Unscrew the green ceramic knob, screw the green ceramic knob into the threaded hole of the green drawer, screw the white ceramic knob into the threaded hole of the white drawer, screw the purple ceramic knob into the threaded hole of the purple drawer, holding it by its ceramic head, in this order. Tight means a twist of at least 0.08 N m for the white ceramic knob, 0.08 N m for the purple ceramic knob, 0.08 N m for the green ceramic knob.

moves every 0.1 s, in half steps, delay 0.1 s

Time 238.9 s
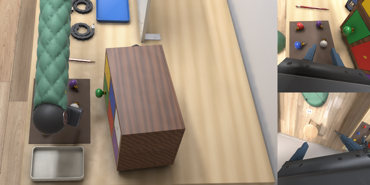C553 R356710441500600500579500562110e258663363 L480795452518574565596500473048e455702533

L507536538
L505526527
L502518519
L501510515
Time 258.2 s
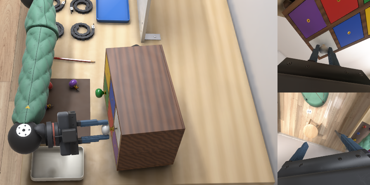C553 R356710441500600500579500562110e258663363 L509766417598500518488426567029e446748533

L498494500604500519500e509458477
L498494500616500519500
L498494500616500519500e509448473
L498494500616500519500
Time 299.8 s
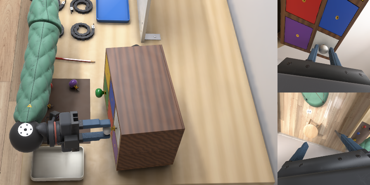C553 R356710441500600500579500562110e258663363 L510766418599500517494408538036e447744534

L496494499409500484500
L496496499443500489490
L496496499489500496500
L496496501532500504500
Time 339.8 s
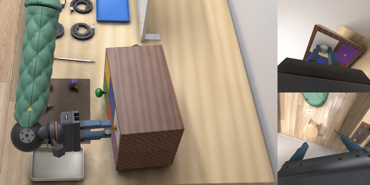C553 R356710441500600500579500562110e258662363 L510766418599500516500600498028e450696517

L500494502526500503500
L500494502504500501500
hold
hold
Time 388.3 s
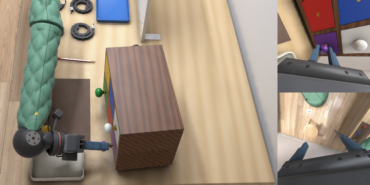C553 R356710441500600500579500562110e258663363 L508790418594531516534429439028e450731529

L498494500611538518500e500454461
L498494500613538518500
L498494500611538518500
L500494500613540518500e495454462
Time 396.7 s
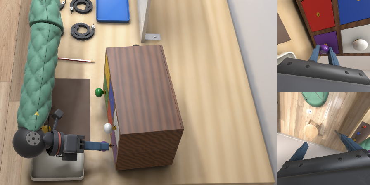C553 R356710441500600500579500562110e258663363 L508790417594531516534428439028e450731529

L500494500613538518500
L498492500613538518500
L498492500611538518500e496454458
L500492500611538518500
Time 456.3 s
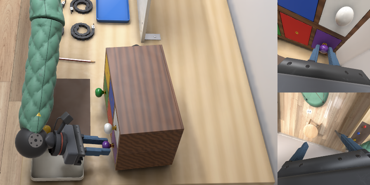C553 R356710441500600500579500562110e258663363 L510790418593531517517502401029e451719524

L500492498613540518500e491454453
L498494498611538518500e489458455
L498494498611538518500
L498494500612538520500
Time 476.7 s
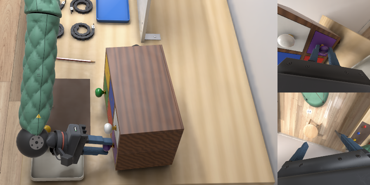C553 R356710441500600500579500562110e258663363 L511790418594530516470595493029e448699513

L498494502608536520500
L498492502569522512505
hold
L498492502506500499504
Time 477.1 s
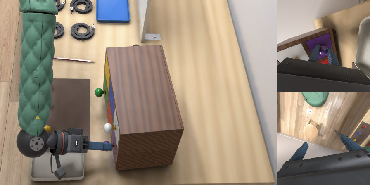C553 R356710441500600500579500562110e259663363 L511790418594531516465582545028e446693509

hold
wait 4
L498492502500500498520
hold
hold
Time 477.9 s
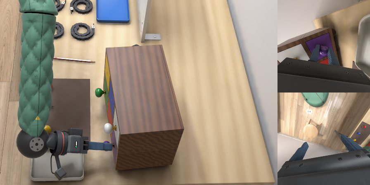C553 R356710441500600500579500562110e258663363 L511790418594531516465582546028e446693509

hold
hold
hold
L480490496e490504480
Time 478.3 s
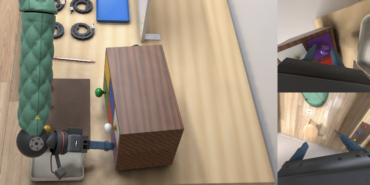C553 R356710441500600500579500562110e259663363 L511790418594531516465582546048e446693509

L449474492
L423454489
L411442488
L419430488500500500500
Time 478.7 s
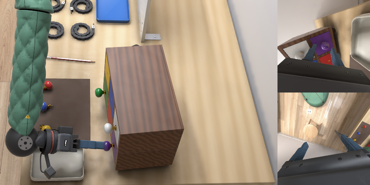C553 R356710441500600500579500562110e258663363 L500784416594531516466582546048e445687508

L429414488
L455426493
L478460498
hold
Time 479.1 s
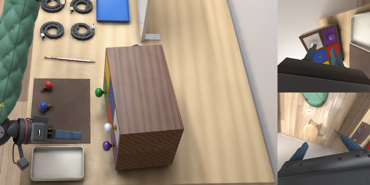C553 R356710441500600500579500562110e259663363 L487770414594531515466582546048e445678509

hold
hold
hold
hold
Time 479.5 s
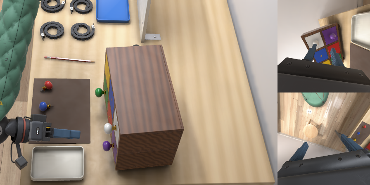C553 R357710441500600500579500562110e259663363 L487770414594531516465582546048e445679509

L497496504
hold
hold
hold
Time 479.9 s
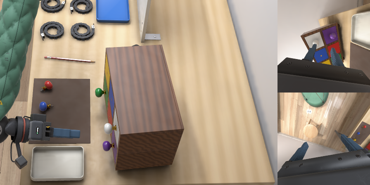C553 R356710441500600500579500562110e259663363 L487770414594531516465582546048e445679509

hold
hold
hold
hold
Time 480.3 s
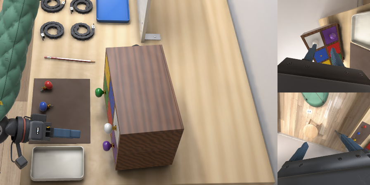C553 R356710441500600500579500562110e259663363 L487770414594531516465582546048e445679509

hold
hold
hold
hold
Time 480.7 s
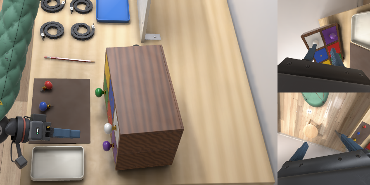C553 R356710441500600500579500562110e259663363 L487770414594531516465582546048e445679509

done
